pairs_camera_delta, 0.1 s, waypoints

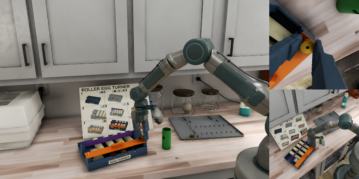R 58 260 1149, 14 97 18, 81 -1 -58, 27. Base. Camera 648, -2 -96 -26

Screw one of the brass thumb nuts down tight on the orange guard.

position x=-7 y=+2 z=-5 rotation rx=+1.0 ry=+38.4 rz=+10.8 grip=-27 | base forward=+0 left=+0 turn_left=+0.0
